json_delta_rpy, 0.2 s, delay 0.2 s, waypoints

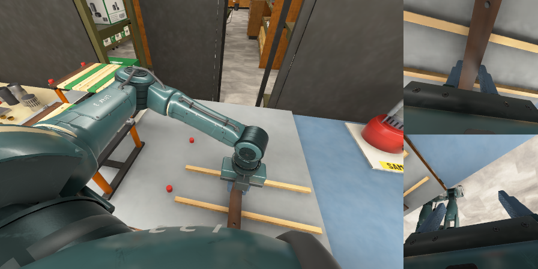R 329 -378 260, 0 0 -100, 0 -100 0, 110. L 362 64 40, 0 0 -100, 29 -96 0, 34. Base. Head 30 45. Camera 100 40 513, 62 35 -70, 49 -87 0

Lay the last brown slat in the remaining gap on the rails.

{"right": {"position": {"x": -0.1, "y": -0.2, "z": 0.6}}, "left": {"position": {"x": -12.5, "y": 50.6, "z": 48.3}, "rotation": {"roll": 0.0, "pitch": 0.2, "yaw": 0.3}, "grip": 0.00}, "base": {"forward": -0.4, "left": -0.9, "turn_left": 0.0}}
